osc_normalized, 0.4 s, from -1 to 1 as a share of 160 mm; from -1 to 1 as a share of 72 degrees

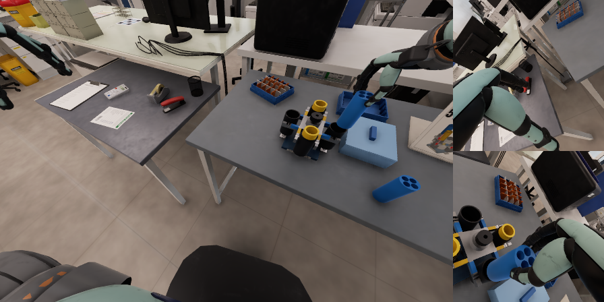R 559 -193 216, -1 0 -100, 98 21 -1, 31, tips 13 17 104, 18 61 105, 3 61 105. L 320 389 323, 0 0 -100, -100 0 0, 81, tips 13 10 103, 18 -89 104, 3 -90 105. Base. Camera 178 24 440, 56 20 -80, 26 -96 -5

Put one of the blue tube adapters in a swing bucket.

[0.031, 0.015, -0.024, 0.002, 0.000, -0.010, 0.60, -0.007, -0.046, 0.025, -0.002, 0.034, 0.015, 0.000, 0.010, 0.002, -0.002, -0.002, 0.001, 0.000, 0.000, 0.000, -1.00, 0.000, 0.000, 0.000, 0.000, 0.000, 0.000, 0.000, 0.000, 0.000, 0.000, 0.000, 0.000]
